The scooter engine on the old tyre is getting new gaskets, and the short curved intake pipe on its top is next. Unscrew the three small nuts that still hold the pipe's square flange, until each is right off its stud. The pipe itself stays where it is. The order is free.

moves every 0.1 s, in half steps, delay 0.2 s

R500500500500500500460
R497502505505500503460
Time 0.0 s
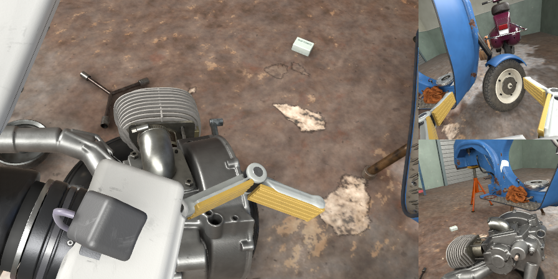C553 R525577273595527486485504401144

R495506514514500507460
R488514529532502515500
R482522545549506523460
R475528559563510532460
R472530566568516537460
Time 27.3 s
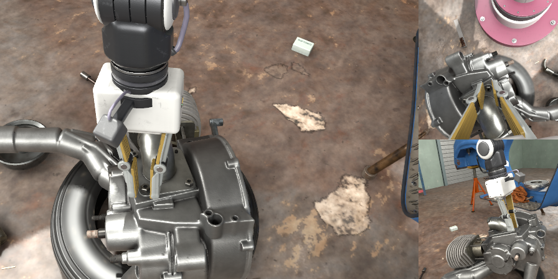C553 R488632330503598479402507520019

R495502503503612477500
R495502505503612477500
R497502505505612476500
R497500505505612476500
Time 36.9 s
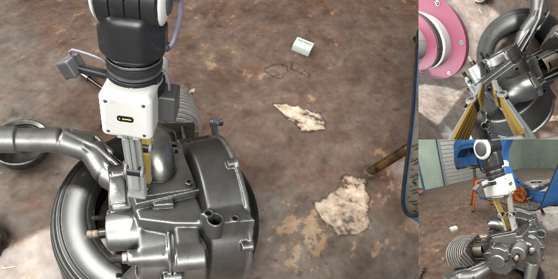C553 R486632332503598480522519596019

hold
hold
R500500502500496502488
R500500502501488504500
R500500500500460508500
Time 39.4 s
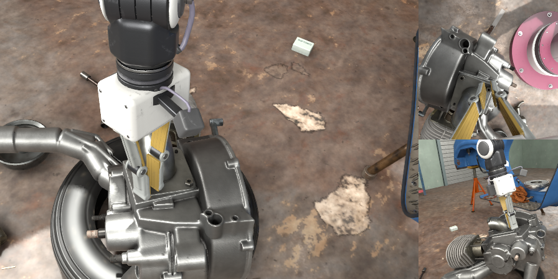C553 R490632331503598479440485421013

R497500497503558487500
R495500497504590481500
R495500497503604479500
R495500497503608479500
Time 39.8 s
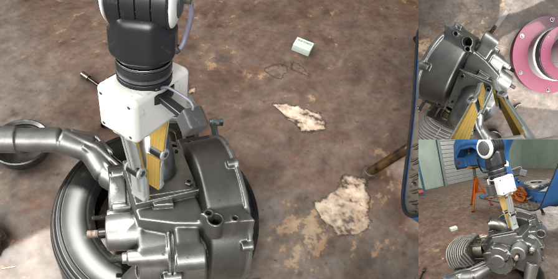C553 R489632331503598480430488430018

R495500497503608479500
R496500499503608479500
R494500499503608477500
R494500501503610477500
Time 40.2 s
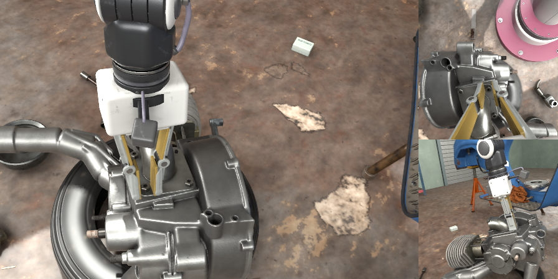C553 R488632330503598480402499482018

R494500501503610477500
R495500503503612477500
R495500503503612477500
R495500503503612477500
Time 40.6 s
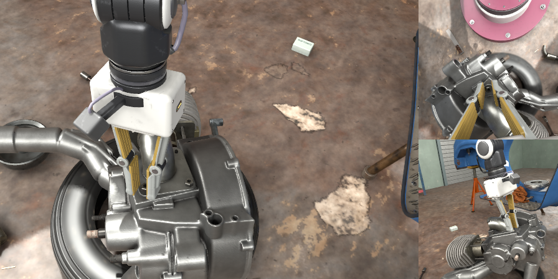C553 R488632331503598479410512542018

R497500503505612476500
R497502505505612476500
R497502505505612476500
R497502507503612477500
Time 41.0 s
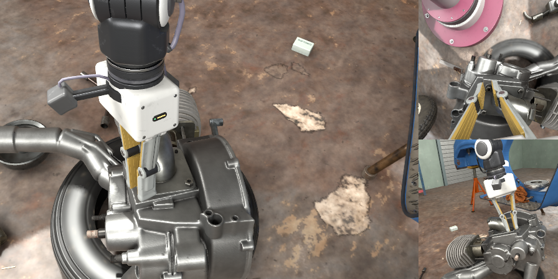C553 R487632331503598480454520587018

R499500504503612477489
R499500504502586483500
R500500502502548489500
R500500502500492502500
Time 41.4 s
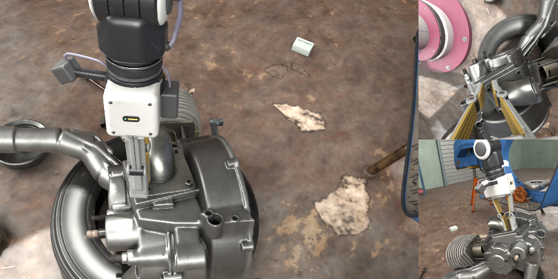C553 R486632332503598479515520597016

R499500496499442513500
R501500494496408519500
R501498494497392521500
R503498493497388523500
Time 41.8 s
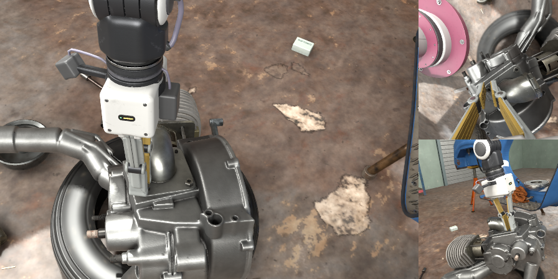C553 R486632332503598480497521598013

R503500495497388523500
R505500495495388524500
R505500497495388524500
R505500497497390523500
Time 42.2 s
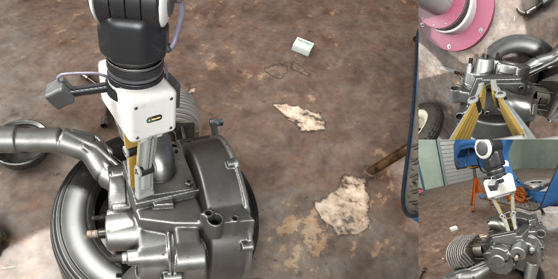C553 R487632331503598480438518576013

R506500499497390523500
R506500499497392523500
R506500501497392523500
R506500501497392523500
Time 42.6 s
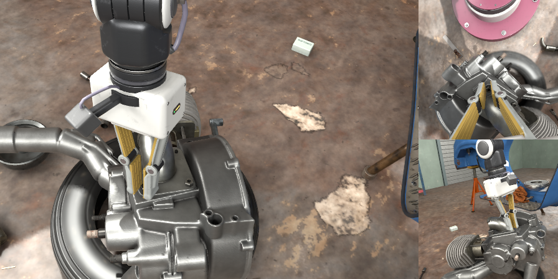C553 R488632330503598479404508526013

R504500501497392523500
R505500503497392523500
R505500503497392523500
R503502503497392523500
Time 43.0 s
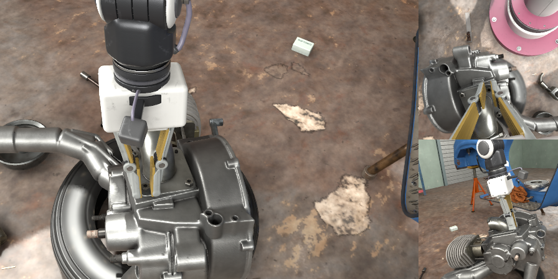C553 R489632331503598479406495466013

R503502505497392523500
R501502504498410519500
R500500502499442513500
hold
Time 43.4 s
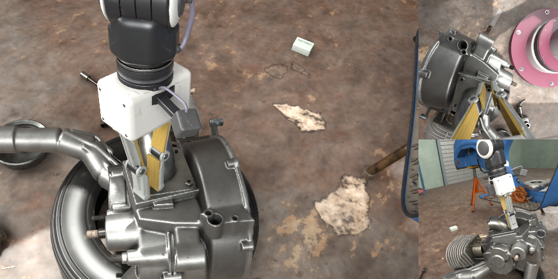C553 R490632331503598479442485420013

R498500500
hold
hold
R498500499500504500510
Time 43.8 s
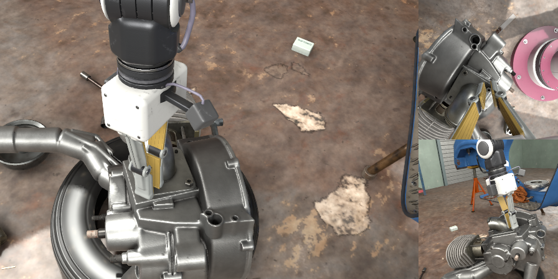C553 R490632331503598479452483414013

R498500499501512498505
R495500497503540493500
R495500495503570487500
R493500496502596481500
R495500497503606479500
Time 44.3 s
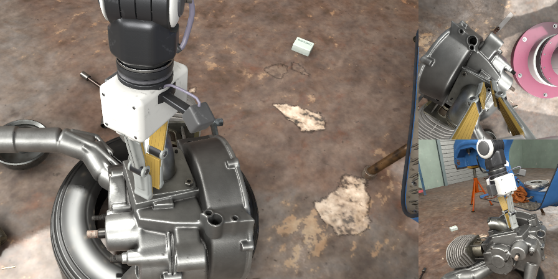C553 R489632331503598480439486422018

R495500497503608477500
R495500497503608477500
R494500499503608477500
R494500501503608479500
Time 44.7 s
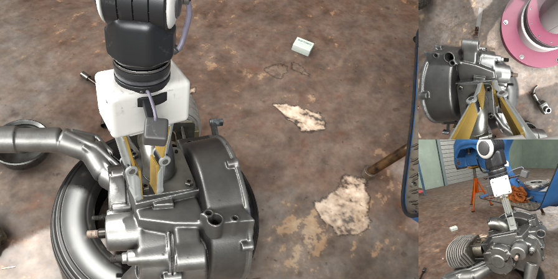C553 R489632330503598480405497470018

R494500501503610479500
R494500501503612477500
R494500501503612477500
R495500503503612477500
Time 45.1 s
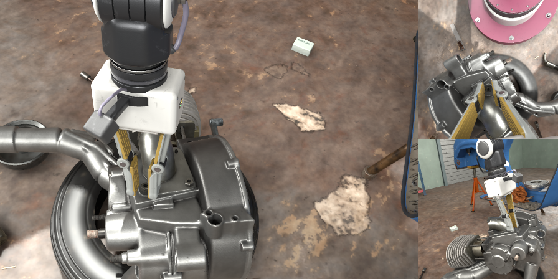C553 R488632331503598479405509531018

R497500503505612476500
R497502505505612476500
R497502505505612476500
R497502505503612477500
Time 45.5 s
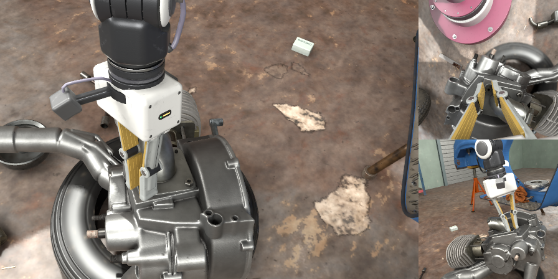C553 R487632331503598479443519580018

R497500505503614477500
R499500504503610477489
R499500504502578483500
R501500504502536491500
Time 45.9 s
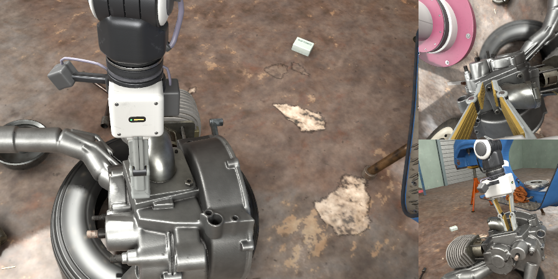C553 R486632332503598479504521598018

R500500500499480504500
R501500498499436515500
R501500494497404521500
R503500493497392523500
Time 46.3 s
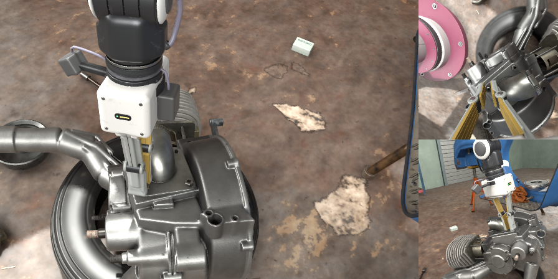C553 R486632332503598479509520598013

R503500493497388523500
R503500495497388523500
R505500495497388523500
R505500497497388523500
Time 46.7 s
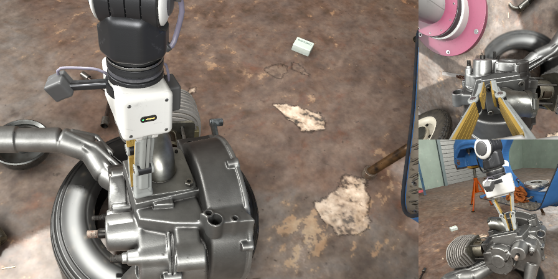C553 R487632331503598479449519584013

R505500497497388523500
R506500499497390523500
R506498499497390523500
R506498501497392523500
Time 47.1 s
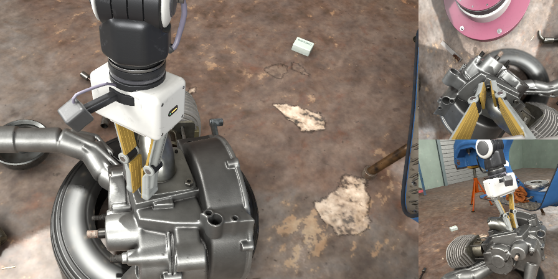C553 R488632331503598479408511537013

R504498501497392523500
R505498503497392523500
R505496503497392523500
R503496505497392523500
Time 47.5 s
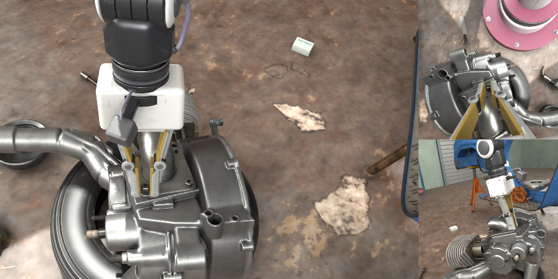C553 R489631330503598479403498478013

R503496505497392523500
R503498505497392523500
R501498504498416517500
R502500501498448511500
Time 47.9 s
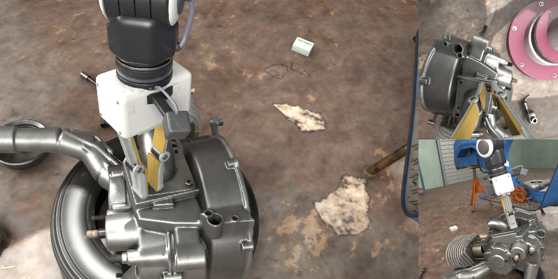C553 R489631331503598480434486427013

hold
R500500500
hold
hold
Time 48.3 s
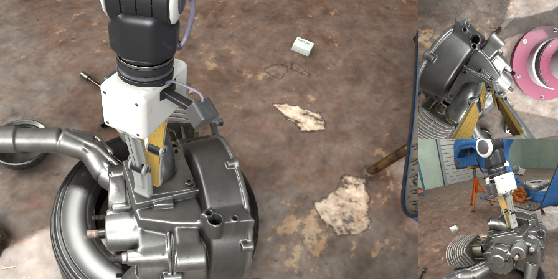C553 R490631331503598479453483414013

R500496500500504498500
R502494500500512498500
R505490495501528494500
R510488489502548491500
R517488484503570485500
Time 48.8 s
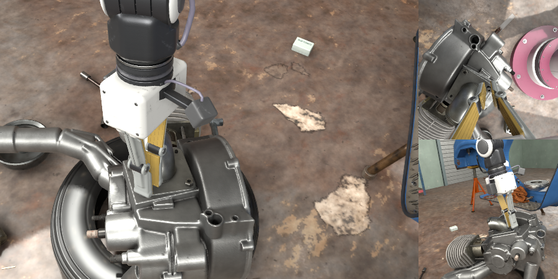C553 R490630332503598479450484415013

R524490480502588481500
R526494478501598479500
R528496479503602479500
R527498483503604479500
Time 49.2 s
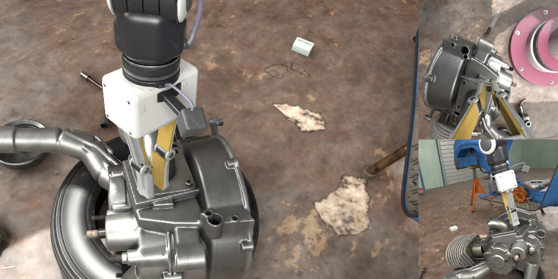C553 R492628329503598479420490441014

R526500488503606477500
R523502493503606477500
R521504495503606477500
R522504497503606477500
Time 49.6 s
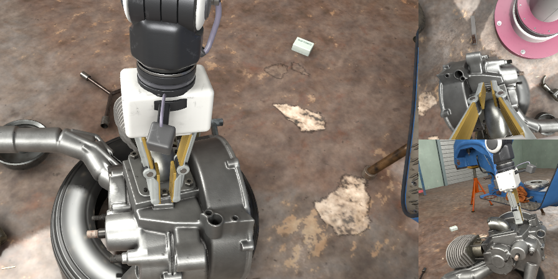C553 R497628326503598479400502495014

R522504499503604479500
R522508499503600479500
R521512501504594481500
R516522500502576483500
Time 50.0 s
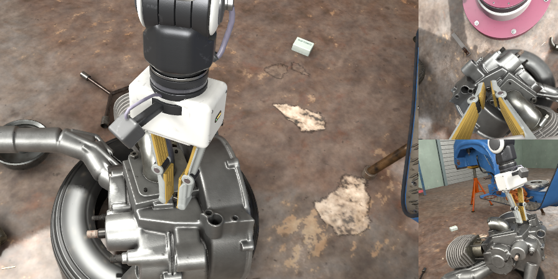C553 R500629326503598479415513551013

R514528499503558487500
R512532497502536491500
R507532496501520496500
R506524499
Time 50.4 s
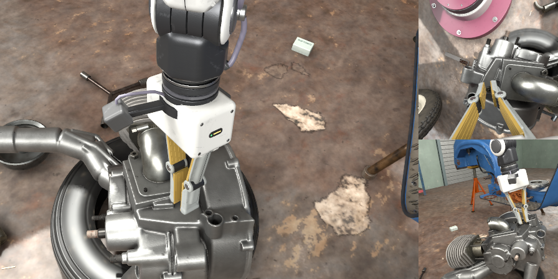C553 R503632326503598479445519581013

R502516500500504500510
R502508500500502500505
hold
hold
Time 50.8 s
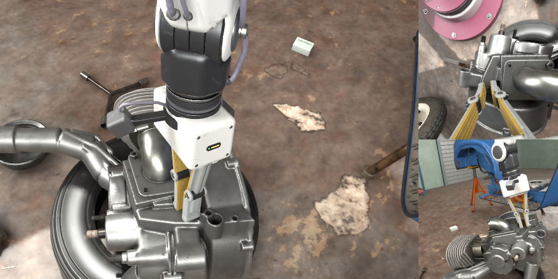C553 R504636325503598479451519585013

hold
hold
hold
hold
